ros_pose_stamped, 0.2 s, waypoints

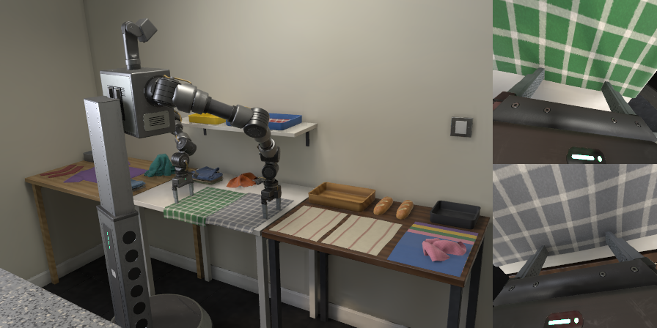R 498 -359 814, 0 0 -100, 95 32 0, 110. L 292 119 814, 0 0 -100, -95 -32 0, 110. Base. Camera -759 -1875 1645, 57 77 -29, 79 -61 -6
right_pose: {position: {x: 0.4984, y: -0.3593, z: 0.8136}, orientation: {x: -0.585, y: -0.811, z: 0.000, w: 0.000}}
right_gripper: {position: 0.1100}
left_pose: {position: {x: 0.2923, y: 0.1194, z: 0.8136}, orientation: {x: 0.812, y: -0.583, z: 0.002, w: 0.001}}
left_gripper: {position: 0.1095}
base: {forward: 0.0000, left: 0.0000, turn_left: 0.000}

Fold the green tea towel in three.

right_pose: {position: {x: 0.4985, y: -0.3594, z: 0.8124}, orientation: {x: -0.586, y: -0.810, z: 0.000, w: 0.001}}
left_pose: {position: {x: 0.2903, y: 0.1260, z: 0.8115}, orientation: {x: 0.812, y: -0.584, z: 0.001, w: 0.000}}
base: {forward: 0.0001, left: 0.0000, turn_left: 0.000}
